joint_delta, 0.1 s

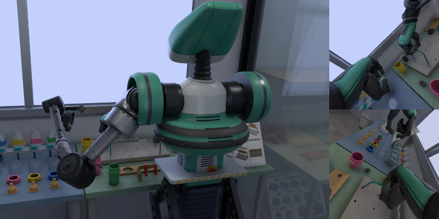R joints 79 -11 -87 52 91 -52 -29, 471 243 116, 1 -1 -100, 7 100 -1, 0, tips 17 37 106, 19 53 108, 6 45 63, -10 43 56, -22 42 51. L joints -18 41 41 120 75 -66 -26, 415 421 195, 29 -10 -95, -90 31 -31, 6, tips 18 -32 106, 18 -63 108, 7 -43 74, -10 -40 66, -21 -39 60. Torso joints 289. Base. Camera -945 484 724, 89 -33 -31, -32 -94 6

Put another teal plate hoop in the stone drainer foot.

R496500490492521510482500t501504498i501496498m500500500r500499500l501500501 L499499498499499502498500t500500500i500501500m500500500r500500500l500500500 T501
